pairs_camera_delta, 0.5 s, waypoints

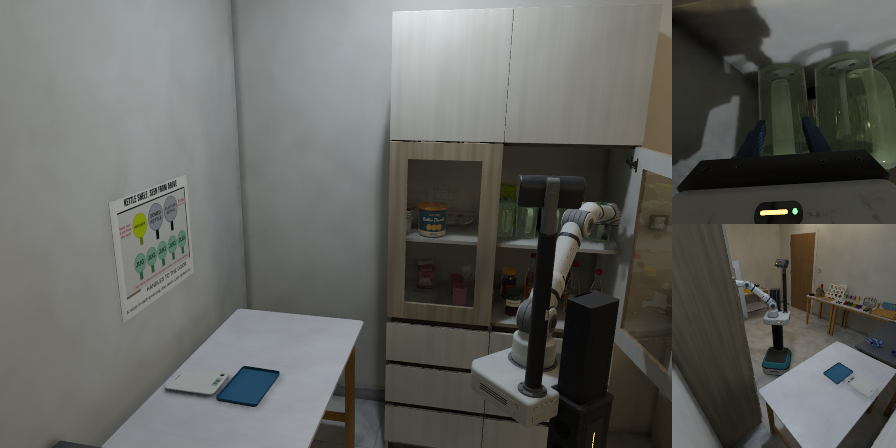R 1207 -5 2523, 30 17 94, -95 -7 31, 52. Base. Camera 1255, -1 -96 -27

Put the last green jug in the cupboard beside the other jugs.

position x=-41 y=+32 z=-138 | base forward=+0 left=+0 turn_left=+0.0
